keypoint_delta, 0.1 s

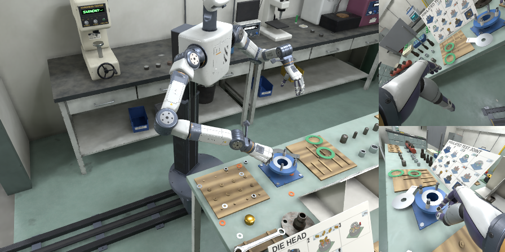R 363 998 1029, 32 89 32, 90 -18 -40, 4, tips 15 33 124, 16 60 126, 7 44 66, -10 42 59, -22 40 54. L 576 889 1488, 0 100 0, -56 0 83, 96, tips 15 12 123, 21 -106 124, 4 -106 125, -13 -107 122, -28 -104 102. Base. Camera 1906, 0 61 79, 100 1 0

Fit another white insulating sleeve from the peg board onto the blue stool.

R540499484519481525509485525t500505499i501495499m500500500r500500499l500500500 L500500500500500500500500500 B500500500
